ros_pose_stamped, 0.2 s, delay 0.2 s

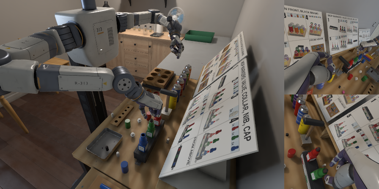R 517 -240 175, 0 -1 -100, 75 66 0, 13, tips 15 27 124, 15 67 126, 6 43 74, -10 40 66, -21 39 60. L 456 154 284, -26 -72 -64, -94 34 0, 0, tips 33 -78 95, 28 -110 121, 5 -40 64, -9 -38 59, -22 -37 55. Base. Camera 684 -635 601, -37 71 -60, 89 46 -1
right_pose: {position: {x: 0.5166, y: -0.2401, z: 0.1751}, orientation: {x: 0.411, y: 0.912, z: -0.003, w: 0.000}}
right_gripper: {position: 0.0134}
right_thumb: {thumb_x: 0.0149, thumb_y: 0.0268, thumb_z: 0.1242}
right_index: {index_x: 0.0149, index_y: 0.0669, index_z: 0.1256}
right_middle: {middle_x: 0.0065, middle_y: 0.0435, middle_z: 0.0737}
right_ring: {ring_x: -0.0096, ring_y: 0.0399, ring_z: 0.0656}
right_little: {little_x: -0.0210, little_y: 0.0391, little_z: 0.0596}
left_pose: {position: {x: 0.4562, y: 0.1543, z: 0.2836}, orientation: {x: 0.519, y: -0.743, z: 0.243, w: 0.346}}
left_gripper: {position: 0.0000}
left_thumb: {thumb_x: 0.0330, thumb_y: -0.0781, thumb_z: 0.0946}
left_index: {index_x: 0.0284, index_y: -0.1104, index_z: 0.1214}
left_middle: {middle_x: 0.0053, middle_y: -0.0405, middle_z: 0.0642}
left_ring: {ring_x: -0.0095, ring_y: -0.0378, ring_z: 0.0587}
left_little: {little_x: -0.0218, little_y: -0.0372, little_z: 0.0547}
base: {forward: 0.0000, left: 0.0000, turn_left: 0.000}

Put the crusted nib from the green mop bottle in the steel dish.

right_pose: {position: {x: 0.5206, y: -0.2367, z: 0.1702}, orientation: {x: 0.422, y: 0.907, z: 0.002, w: 0.000}}
right_gripper: {position: 0.0131}
right_thumb: {thumb_x: 0.0148, thumb_y: 0.0269, thumb_z: 0.1242}
right_index: {index_x: 0.0148, index_y: 0.0666, index_z: 0.1255}
right_middle: {middle_x: 0.0064, middle_y: 0.0436, middle_z: 0.0739}
right_ring: {ring_x: -0.0096, ring_y: 0.0400, ring_z: 0.0651}
right_little: {little_x: -0.0207, little_y: 0.0391, little_z: 0.0596}
left_pose: {position: {x: 0.4556, y: 0.1535, z: 0.2840}, orientation: {x: 0.519, y: -0.743, z: 0.243, w: 0.346}}
left_thumb: {thumb_x: 0.0331, thumb_y: -0.0781, thumb_z: 0.0946}
left_index: {index_x: 0.0284, index_y: -0.1106, index_z: 0.1212}
left_middle: {middle_x: 0.0054, middle_y: -0.0405, middle_z: 0.0642}
left_ring: {ring_x: -0.0096, ring_y: -0.0375, ring_z: 0.0582}
left_little: {little_x: -0.0219, little_y: -0.0371, little_z: 0.0545}
base: {forward: 0.0001, left: 0.0000, turn_left: 0.000}
